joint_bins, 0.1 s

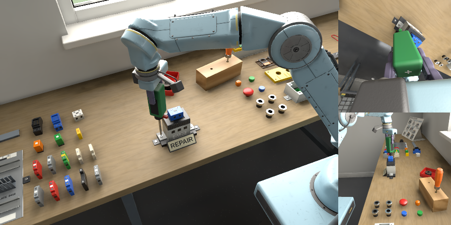R joints -45 35 19 65 -42 100 -16, 393 477 219, -1 -2 -100, 74 -67 1, 41. Torso joints 398. Base. Camera -157 584 727, 68 -19 -71, -32 -95 -6

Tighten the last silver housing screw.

128 128 128 128 128 128 128 113 128 128 128 128
